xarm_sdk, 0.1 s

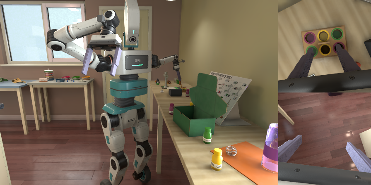R 425 -430 345, 25 -42 -87, -87 -50 0, 128. L -99 811 127, 23 15 -96, 57 -82 0, 64. Base. Camera 1063 -727 420, -76 61 -23, 63 78 0
right.set_servo_cartesian([425.0, -430.4, 344.6, -179.8, -29.1, -60.1])
right.set_gripper_position(850)
left.set_servo_cartesian([-98.7, 811.2, 127.4, 179.9, -15.9, 34.9])
left.set_gripper_position(427)
base.move(0.0, 0.0, 0.0)

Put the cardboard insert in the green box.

right.set_servo_cartesian([425.1, -429.9, 344.9, -179.8, -29.1, -60.1])
left.set_servo_cartesian([-86.0, 822.2, 82.4, 180.0, -15.9, 34.6])
base.move(0.2, 0.0, 0.0)
